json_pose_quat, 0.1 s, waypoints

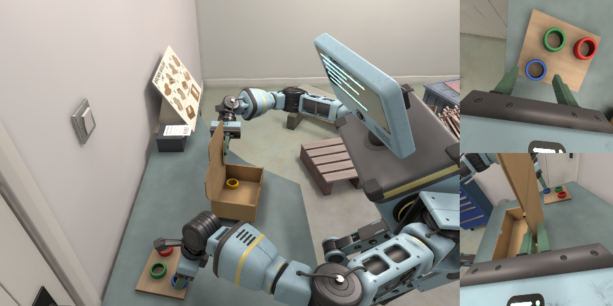R 598 -167 149, 10 95 -31, 99 -11 -2, 6. L 705 254 62, 34 -4 -94, -10 -99 0, 66. Base. Camera 553 731 864, 2 -78 -63, -100 0 -2
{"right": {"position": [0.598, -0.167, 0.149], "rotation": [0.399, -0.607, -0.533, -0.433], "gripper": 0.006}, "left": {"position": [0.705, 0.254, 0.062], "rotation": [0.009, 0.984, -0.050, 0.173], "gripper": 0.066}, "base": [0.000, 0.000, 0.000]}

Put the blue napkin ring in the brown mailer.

{"right": {"position": [0.599, -0.167, 0.147], "rotation": [0.397, -0.607, -0.532, -0.436], "gripper": 0.004}, "left": {"position": [0.713, 0.253, 0.030], "rotation": [0.008, 0.983, -0.048, 0.176]}}
